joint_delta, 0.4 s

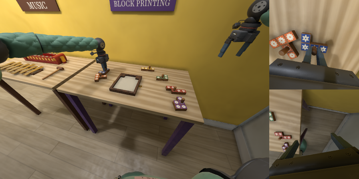R joints 142 82 -121 103 -79 108 -159, 615 -640 246, 0 0 -100, 0 -100 0, 110. L joints 106 31 -113 81 106 -78 105, 916 171 42, 0 0 -100, 86 -50 0, 17. Torso joints 475. Camera 145 -13 442, 75 -9 -66, -12 -99 0

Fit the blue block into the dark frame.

R500500500500500500500500 L502501503502500495491483
